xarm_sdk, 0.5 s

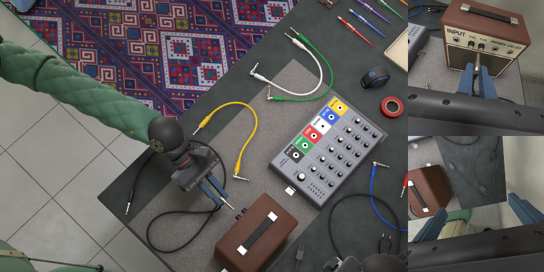R 572 -470 1101, 0 0 -100, 0 -100 0, 110. L 576 -128 903, 0 -87 -50, -100 0 0, 12. Camera 304 -315 2224, 26 23 -94, 69 -73 1
right.set_servo_cartesian([571.9, -470.1, 1101.4, -179.8, 0.1, 0.0])
right.set_gripper_position(850)
left.set_servo_cartesian([576.0, -127.7, 903.1, 179.6, -59.9, -89.7])
left.set_gripper_position(95)

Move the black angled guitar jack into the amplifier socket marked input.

right.set_servo_cartesian([572.3, -469.2, 1101.6, -179.9, 0.0, 0.0])
left.set_servo_cartesian([624.8, -139.9, 896.1, 179.7, -59.9, -89.6])
left.set_gripper_position(2)
